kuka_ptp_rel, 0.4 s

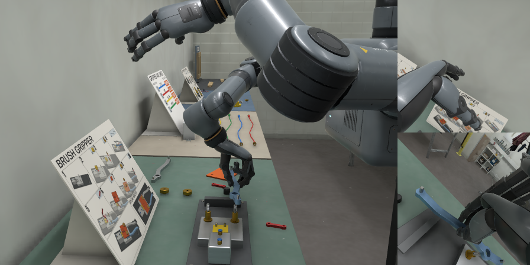R joints 57 68 -70 127 109 -98 -118, 346 -193 111, -1 1 -100, -99 -13 1, 10, tips 16 34 123, 25 60 125, 6 60 124, -13 42 57. L joints 77 57 -33 119 -127 89 -54, 540 3 500, 49 -68 -55, -80 -60 4, 96, tips 17 13 122, 29 -106 123, 6 -107 125, -18 -107 121. Torso joints 685. Base. Camera 444 855 505, 1 -97 -23, -100 -1 0

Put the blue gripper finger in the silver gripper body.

R: PTP_REL {A1 -0.40, A2 -1.15, A3 -0.46, A4 -0.80, A5 -0.78, A6 -0.24, A7 0.47}
R: GRIP(0.0)
L: PTP_REL {A1 -0.08, A2 0.05, A3 0.02, A4 -0.07, A5 0.02, A6 -0.11, A7 -0.07}
